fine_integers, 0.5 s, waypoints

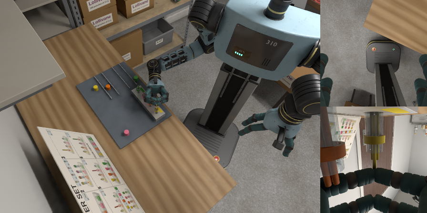R 347 -279 112, 85 53 0, -53 85 0, 0, tips 19 -4 109, 19 6 109, -19 6 109, -19 -6 109. L 434 127 370, 0 0 -100, 0 -100 0, 112, tips 19 66 131, 19 -66 131, -19 -66 131, -19 66 131. Base. Camera 830 -38 965, -48 -22 -85, -48 88 4
34714,-27860,11189,-4371,15312,4419,0,1857,-429,10855,1857,584,10902,-1857,556,10899,-1857,-561,10906,43381,12695,37039,31415,10,-30,11170,1856,6611,13104,1857,-6610,13103,-1857,-6609,13103,-1857,6616,13100,0,0,0

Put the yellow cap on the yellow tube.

34714,-27861,11187,-4440,15195,4333,1531,1857,-1566,10842,1857,1596,10894,-1857,1515,10916,-1857,-1520,10924,43385,12734,37032,31417,6,-14,11170,1856,6611,13104,1857,-6610,13103,-1857,-6609,13103,-1857,6616,13100,5,4,0
